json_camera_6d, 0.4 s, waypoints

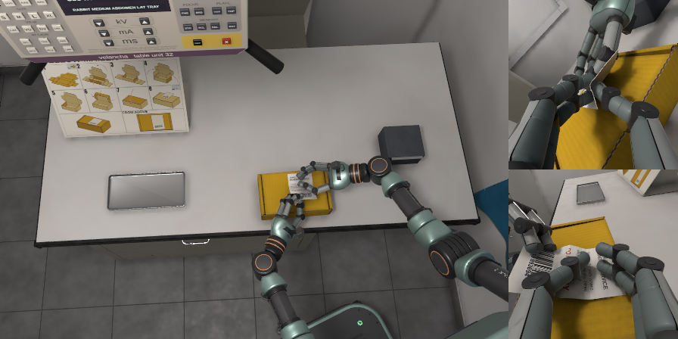R 149 32 1415, -94 12 33, 2 -92 40, 7, tips 0 -13 146, 12 11 146, -12 11 146. L 134 89 1381, 44 -78 44, 58 62 53, 0, tips 0 7 145, 12 -6 146, -12 -5 146. Base. Camera 2234, 1 -33 -94
{"right": {"position": [0.149, 0.032, 1.415], "rotation": [-0.348, -0.379, -0.858, 0.020, -0.917, 0.397], "gripper": 0.007, "thumb": [0.000, -0.013, 0.146], "index": [0.012, 0.011, 0.146], "middle": [-0.012, 0.011, 0.146]}, "left": {"position": [0.134, 0.089, 1.381], "rotation": [0.683, -0.019, -0.730, 0.579, 0.623, 0.525], "gripper": 0.000, "thumb": [0.000, 0.007, 0.145], "index": [0.012, -0.006, 0.146], "middle": [-0.012, -0.005, 0.146]}, "base": [0.000, 0.000, 0.000]}

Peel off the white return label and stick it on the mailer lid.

{"right": {"position": [0.150, 0.035, 1.422], "rotation": [-0.347, -0.379, -0.858, 0.020, -0.917, 0.397], "gripper": 0.006, "thumb": [0.000, -0.012, 0.146], "index": [0.012, 0.011, 0.146], "middle": [-0.012, 0.011, 0.147]}, "left": {"position": [0.134, 0.087, 1.382], "rotation": [0.683, -0.026, -0.730, 0.579, 0.628, 0.519], "gripper": 0.000, "thumb": [0.000, 0.004, 0.144], "index": [0.012, -0.005, 0.146], "middle": [-0.012, -0.004, 0.145]}, "base": [0.000, 0.000, 0.000]}
